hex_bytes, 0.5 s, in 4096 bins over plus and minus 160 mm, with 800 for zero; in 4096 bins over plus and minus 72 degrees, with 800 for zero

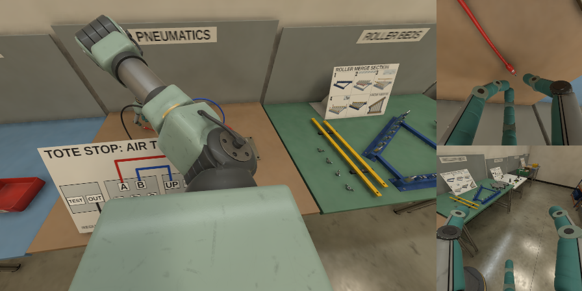R 327 132 -413, 79 35 50, 36 40 -84, 142, tips 0 -82 147, 71 41 147, -71 41 147. L -403 508 627, -36 91 19, -39 3 -92, 19, tips 0 36 147, 7 -4 147, -7 -4 147. Base. Head 85 49. Camera 570, 0 76 66, 100 0 0

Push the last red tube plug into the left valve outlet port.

8007FF8008008008000008008008008008008008008008008AA7F99BB7EC7FE7C6DF0800800800800800800800800800800800800800800
